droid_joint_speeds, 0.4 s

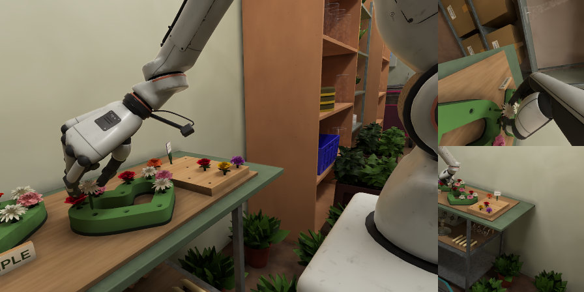R joints -8 19 115 -92 -46 27, 641 221 125, 59 10 -80, -18 98 -1, 21, tips 21 37 176, 21 95 177, 9 64 90, -14 60 80, -31 60 72. Torso joints 516. Base. Camera 92 404 318, 64 -73 -24, -76 -65 -6

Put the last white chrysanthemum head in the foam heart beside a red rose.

[-0.01, 0.09, -0.01, 0.02, 0.02, -0.05, 0.95, 0.000, 0.000, 0.000, 0.000, 0.000, 0.000, 0.000, 0.000, 0.000, 0.000, 0.000, 0.000, 0.000, 0.000, 0.000, 0.000, 0.000, 0.000, 0.000]
